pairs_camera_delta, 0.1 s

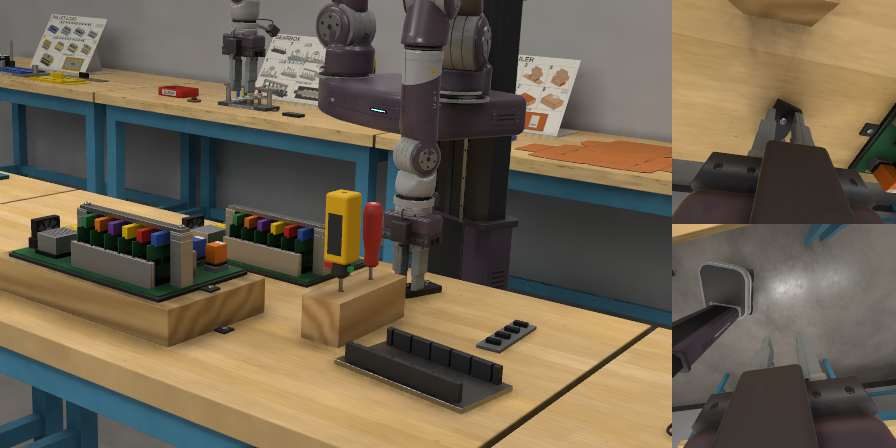R -221 -326 2439, -4 97 24, -80 -18 57, 34. L 129 100 1805, -4 97 24, -80 -18 57, 25. Base. Camera 1415, 4 -97 -24

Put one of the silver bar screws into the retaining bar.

R: position x=+0 y=+0 z=+0 | L: position x=+0 y=+0 z=+0 grip=-25 | base forward=+0 left=+0 turn_left=+0.0
